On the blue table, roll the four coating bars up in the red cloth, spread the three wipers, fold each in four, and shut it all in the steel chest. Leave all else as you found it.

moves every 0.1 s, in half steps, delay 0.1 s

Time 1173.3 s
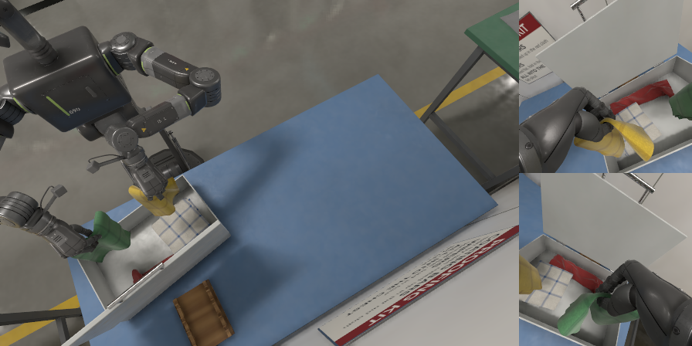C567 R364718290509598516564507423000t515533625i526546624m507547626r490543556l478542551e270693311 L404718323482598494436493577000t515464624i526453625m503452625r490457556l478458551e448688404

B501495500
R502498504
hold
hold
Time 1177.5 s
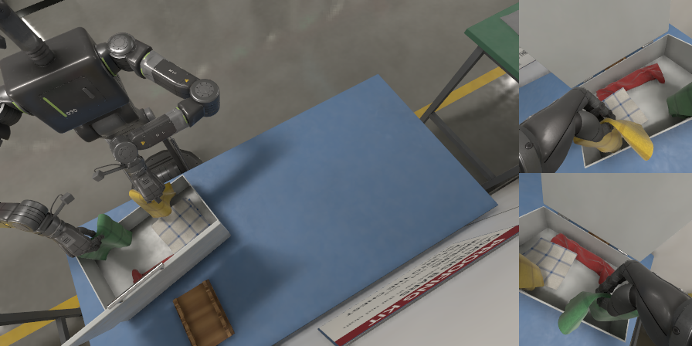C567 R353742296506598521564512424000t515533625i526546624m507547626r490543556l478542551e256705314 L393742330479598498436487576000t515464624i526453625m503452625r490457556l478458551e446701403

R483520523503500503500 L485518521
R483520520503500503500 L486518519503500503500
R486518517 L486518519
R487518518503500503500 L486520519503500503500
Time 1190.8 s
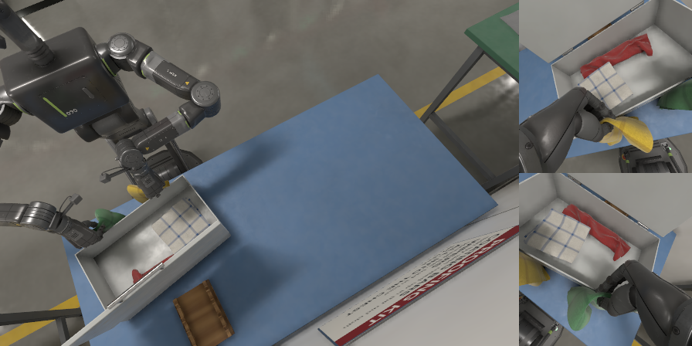C567 R346756305491592538560535429000t515533625i526546624m507547626r490543556l478542551e257707315 L386756339464592515440464571000t515464624i526453625m503453625r490457556l478458551e446703403

R517508483506500505500 L516510485506500505500
R517508483506500505500 L516510482506500505500
R516510482506500505500 L516510482506500505500
R516510482505500504500 L517510480505500504500
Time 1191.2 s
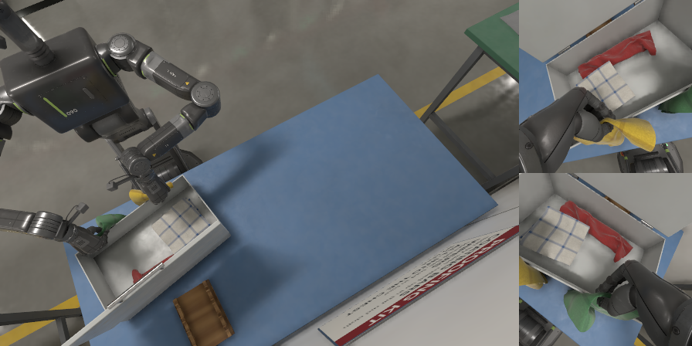C567 R349758301487590542559541431000t515533625i526546624m507547626r490543556l478542551e263708313 L389758335461590520441459570000t515464624i526453625m503453625r490457556l478458551e446704403

R517510480503502505500 L519510482505500504500
R520510480503502505500 L520510480503500503500
R520510480503500503500 L518512479503500503500
R518512479503500503500 L518514479505500504500
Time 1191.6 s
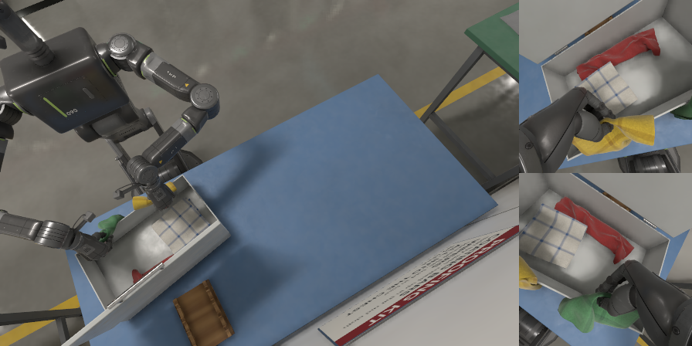C567 R352761297485588545557546432000t515533625i526546624m507547626r490543556l478542551e270709312 L393760330458588523443455568000t515464624i526453625m503453625r490457556l478458551e445705401

R518512479505500504500 L520512480505500504500
R518512479505500504500 L520512480505500504500
R519510482503500503500 L517510483503500503500
R511506491 L509506489
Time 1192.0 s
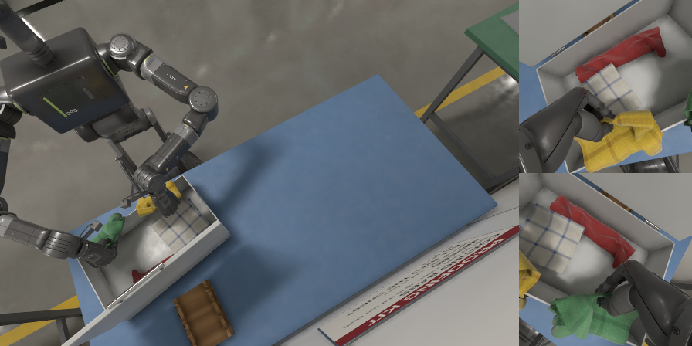C567 R356763292482586548556549433000t515533625i526546624m507547626r490543556l478542551e277710312 L397764326456586526444451567000t515464624i526453625m503453625r490457556l478458551e443707400

R504500498 L503500497
hold
R497498503500500500500
R499498502
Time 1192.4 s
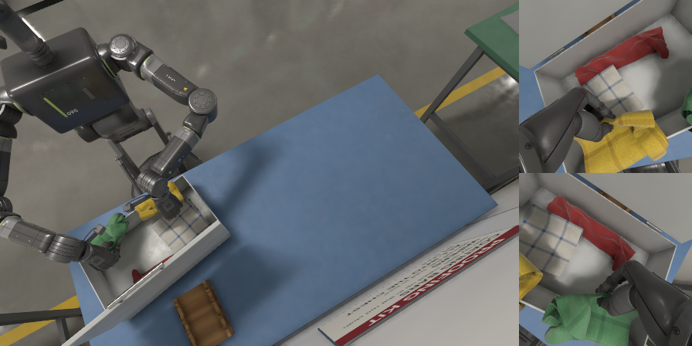C567 R357764291482586549556549433000t515533625i526546624m507547626r490543556l478542551e278710312 L397764325455586526444450567000t515464624i526453625m503453625r490457556l478458551e443707399

hold
hold
hold
L500498503502500501500
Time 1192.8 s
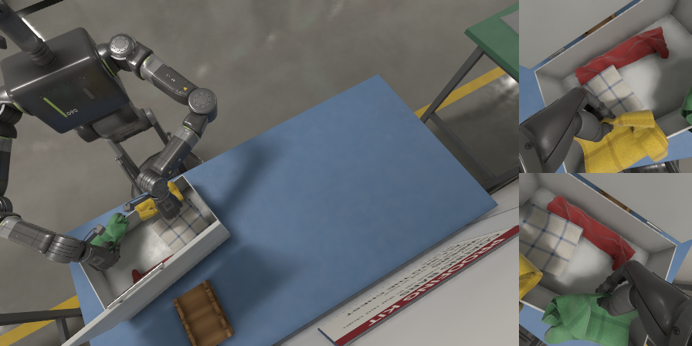C567 R357764291482585549556550434000t515533625i526546624m507547626r490543556l478542551e278710312 L397764325455586526444451567000t515464624i526453625m503453625r490457556l478458551e443707399

hold
hold
hold
hold
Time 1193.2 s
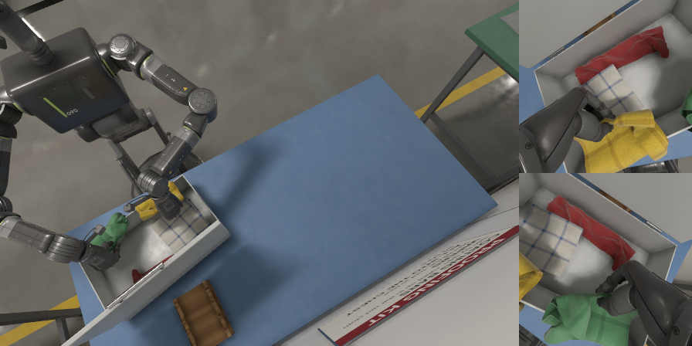C567 R357764291482585549556550434000t515533625i526546624m507547626r490543556l478542551e278710312 L397764325455585527444450566000t515464624i526453625m503453625r490457556l478458551e443707399

hold
hold
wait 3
R491490511498504499500t503523492m498490494e483492498 L491490511497496497500t502479492i494509496m502508495
R482484521495508496500t502519494i496493497m498491495 L485484521495490496500t502483494i495507497m502506497
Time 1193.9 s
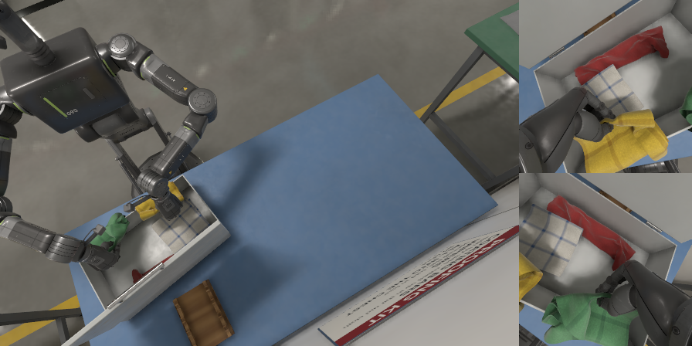C567 R357764291483586549555549433000t515533625i526546624m507547626r490543556l478542551e277709312 L397764325455586526444450566000t515464624i526452625m503453625r490457556l478458551e443707400

R476480527493510496500t502517495i496495498m498493496 L479480527494488495500t502486495i496507497m502505497e511488512
R478480529493510496500t502515496m499494496 L478480529494490495500t501488497i497507498m501505498
R479480527495512496500t502513496i497496498m501494497 L478480529494490495500t501490497i498506498m501504498
R479482524495512496500t502512497m501495497 L481482526497490495500t500491497
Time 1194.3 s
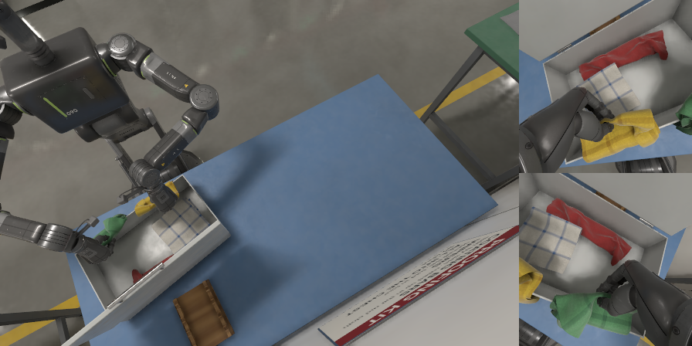C567 R352760297489588546551544427000t514533625i524548625m505548626r490543556l478542551e268708312 L393760331457588519437456563000t515464625i524452625m506452625r490457556l478458551e445705402

R479482524495510496500t502511497 L481482526497490495500
R481482526495510496500i499496499 L481482526495490496500t500491497i498505498r500500501
R479482527493510496500t502510498m500495498r500500501 L479482527494488495500t500491498m499504498l500500501
R479480527491510495500m499496498r500499501l501500501 L479480527494488492500t500492498
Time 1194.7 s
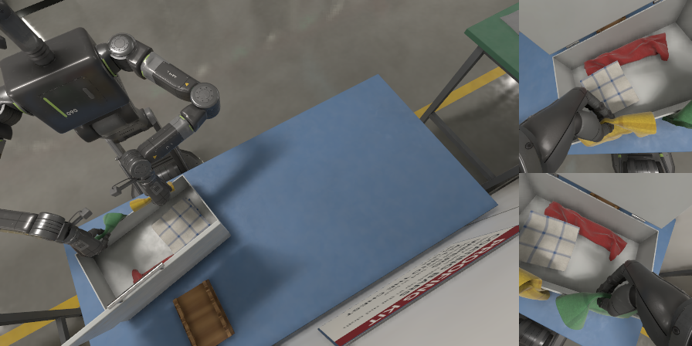C567 R349757301495590543547540421000t514533625i524548625m507548626r490543556l478542551e261707314 L389757335459590512430460560000t516464624i525452625m506452625r490458556l478458551e446704403

R479482527491510495500r500499501 L479482527494490492500r500500501
R479482527493512496500r500499501 L478482526495490493500m500503498l501501501
R479482527493512496500i498496498l500499501 L478484526495490493500r500500501
R481482526493510496500r500500501 L479484527494490492500
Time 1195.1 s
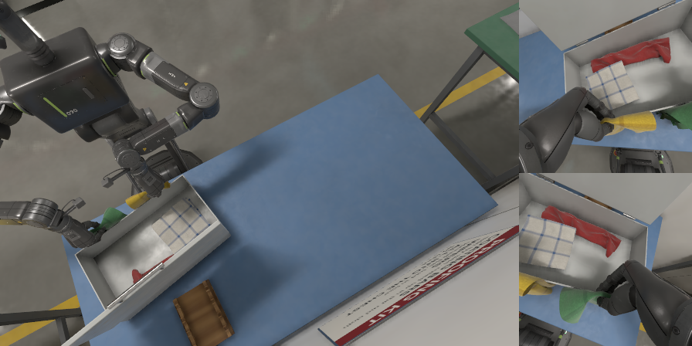C567 R345754306501593537541533415000t514533625i524548625m506548626r490542558l479541552e254706315 L385754340463593505424466555000t516464625i525451625m506451625r490458558l478459552e445703401

R479482524493510496500 L479482527494490492500e492490485
R481482526493510496500 L481482526495490493500i498505498e490488484
R481482526490510496500t501508498 L482480524497490492500e489488480
R482480524490510496500 L482480524495490490500l500500501e486490477
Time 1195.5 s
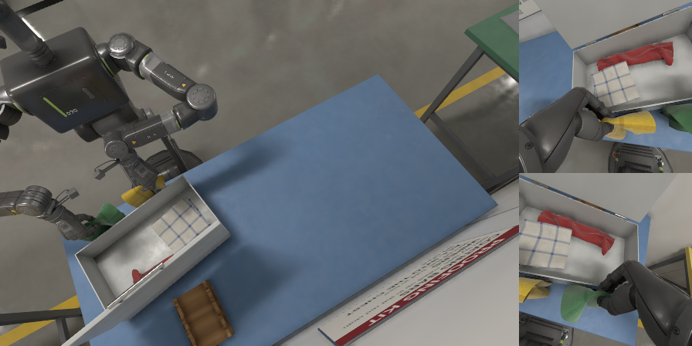C567 R341750311507595531536527411000t514533625i524549625m506548626r490542558l478541553e249705317 L381750344468595499418473551000t516464625i525451625m506451625r490458558l479459553e443701398

R483480523491510498500 L482482524495488490500r500500501e487486475
R485478521493510496500 L485480521495490493500t500493498e481480476
R490486515494506498500 L491488513498494496500e487484484
hold
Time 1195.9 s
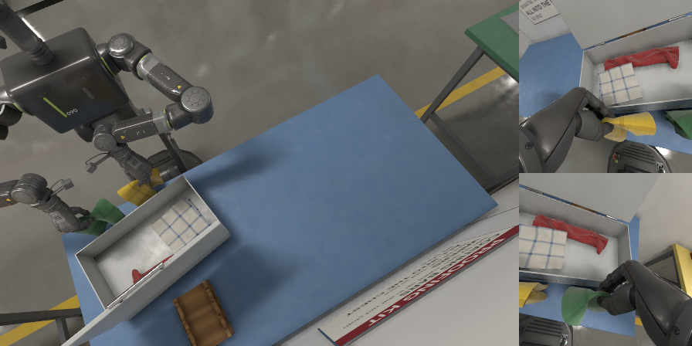C567 R338747314511596525531521407000t514533625i524549625m506548626r490542558l478541553e246704318 L378747348473596494414479546000t516464625i525451625m506451625r490458559l478459553e441698394

hold
hold
hold
hold
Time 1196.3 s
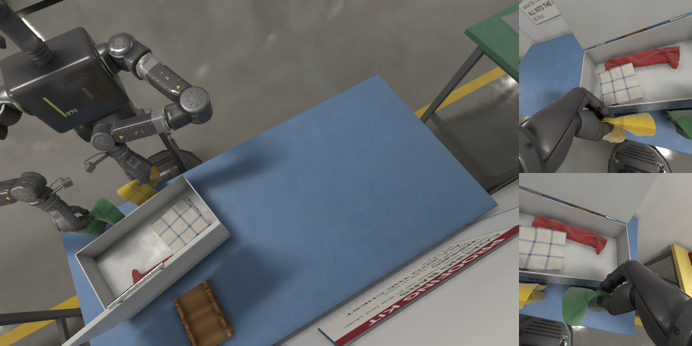C567 R338747314510596525531521407000t514533625i524549625m506548626r490542558l478541553e246704318 L378747348474596495414479546000t516464625i525451625m506451625r490458559l478459554e441698394

hold
R500498503 L502496504
hold
hold
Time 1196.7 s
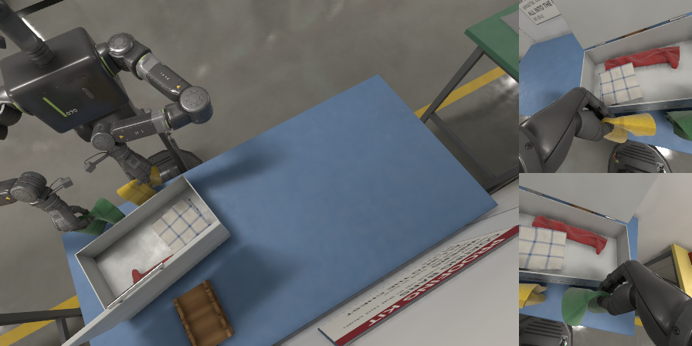C567 R338747314510596525531521407000t514533625i524549625m506548626r490542558l478541553e246704318 L378747348474596495414479546000t516464625i525451625m506451625r490458559l478459554e441698394

hold
hold
hold
hold
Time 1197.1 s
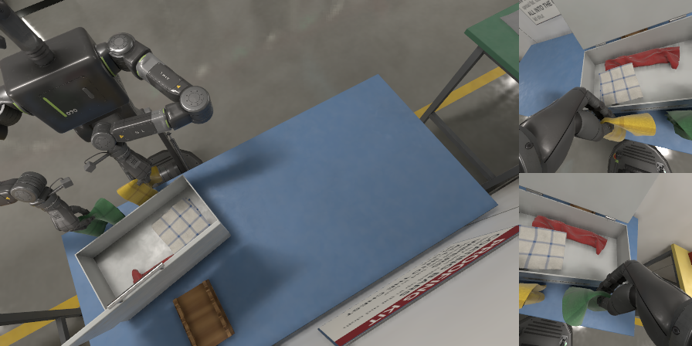C567 R338747314510596525531521407000t514533625i524549625m506548626r490542558l478541553e246704318 L378747348473596495414479546000t516464625i525451625m506451625r490458559l478459554e441698394

hold
hold
hold
hold
